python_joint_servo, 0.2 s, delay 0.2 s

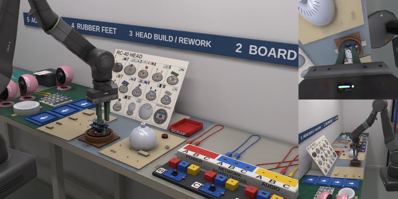R joints 28 30 101 0 49 86, 394 -250 93, 0 0 -100, -92 40 0, 21. Torso joints 435. Base. Camera -630 -959 596, 84 43 -33, 45 -89 1
arm.servo_j([0.484, 0.529, 1.763, -0.005, 0.850, 1.497])
arm.gripper.move(0.021)
torso.move(0.435)
base.move(0.000, 0.000, 0.000)

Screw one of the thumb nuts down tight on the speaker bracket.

arm.servo_j([0.484, 0.529, 1.762, -0.003, 0.848, 0.570])
